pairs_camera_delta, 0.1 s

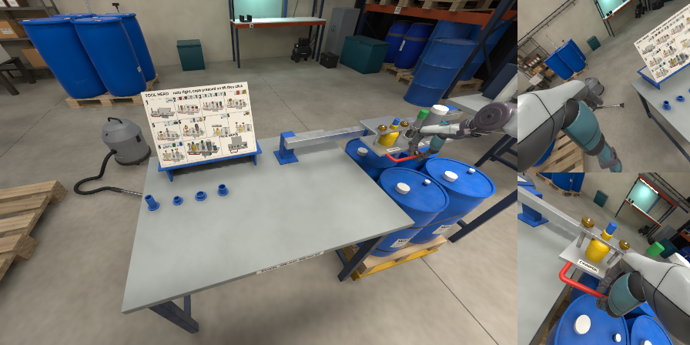R 639 -69 775, -2 72 69, -19 -68 71, 6, tips 24 47 153, 34 72 154, 9 74 155. L -649 -31 341, 0 72 70, 25 68 -69, 119, tips 21 14 152, 30 -130 154, 6 -130 154. Base. Head -14 44. Camera 647, 0 -72 -69

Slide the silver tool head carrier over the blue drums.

R: position x=+57 y=-12 z=+11 rotation rx=+0.2 ry=+1.5 rz=+0.6 grip=-6 thumb thumb_x=-2 thumb_y=+27 thumb_z=-12 index index_x=-3 index_y=-13 index_z=-5 middle middle_x=-1 middle_y=-15 middle_z=-7 | L: position x=+1 y=+0 z=+0 rotation rx=+0.0 ry=+0.0 rz=+0.0 thumb thumb_x=+0 thumb_y=+0 thumb_z=+0 | base forward=+0 left=+0 turn_left=+0.0
